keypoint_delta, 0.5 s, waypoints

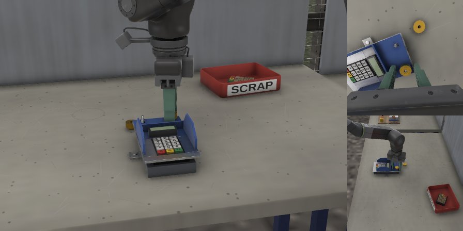R -11 338 840, 0 100 0, 6 0 100, 40. Base. Camera 390, -1 38 93, 100 1 0

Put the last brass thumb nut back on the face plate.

R488469506527499506473499497 B500500500
